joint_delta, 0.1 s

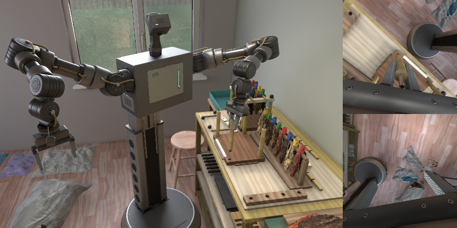R joints 19 123 -28 119 -69 24 110, 270 -600 334, 0 0 -100, 0 -100 0, 110. L joints 110 40 -110 133 -62 6 -89, 406 199 240, -1 -21 -98, -100 0 1, 21. Torso joints 797. Camera 1178 -750 931, -71 53 -46, 61 79 -3

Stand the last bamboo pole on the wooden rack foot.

R499499500499500500500500 L494498494497504491497480
